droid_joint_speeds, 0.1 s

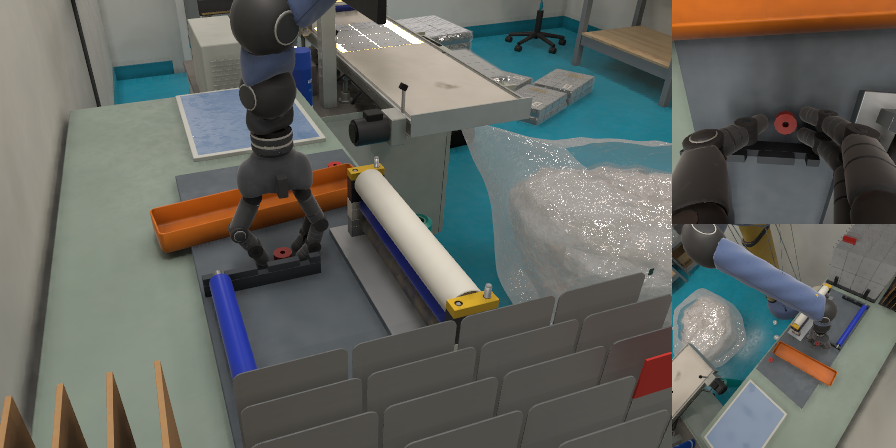R joints 87 62 -120 78 -58 5 -63, 727 -672 894, 0 1 -100, -99 16 0, 40, tips 0 -32 176, 15 30 178, -15 30 178. Torso joints 906. Base. Camera 1008 55 1442, -39 -74 -54, -88 47 -2

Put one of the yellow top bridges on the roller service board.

[0.13, 0.07, 0.04, 0.10, -0.15, -0.02, 0.00, 0.56, 0.000, 0.000, 0.000, 0.000, 0.033, 0.000, 0.000, 0.000, 0.000, 0.001, 0.000, 0.000, 0.00]
